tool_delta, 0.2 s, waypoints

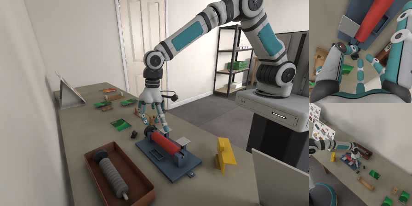R -33 297 563, -11 99 -3, -97 -11 -22, 32, tips 0 -24 146, 112 -37 130, 14 19 147, -14 20 147, -113 -37 129. Base. Camera 421, -2 36 93, 100 6 0

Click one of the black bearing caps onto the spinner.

R468528522504498516493t500504498i501500499m498497498r502497498l500500501 B500500500
